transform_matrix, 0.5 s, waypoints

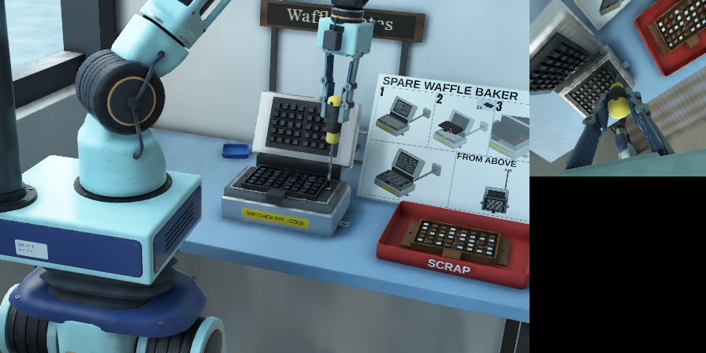R 520 -250 256, -5 4 -100, -46 -89 -1, 31. Base. Camera -936 -456 713, 90 22 -39, 25 -97 4
matrix: 0.888 -0.457 -0.053 0.520 -0.455 -0.890 0.037 -0.250 -0.064 -0.008 -0.998 0.256; gripper: 0.031
base: 0.000 0.000 0.000

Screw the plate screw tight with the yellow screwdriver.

matrix: -0.083 -0.997 0.000 0.516 -0.993 0.083 0.087 -0.251 -0.087 0.007 -0.996 0.251; gripper: 0.021
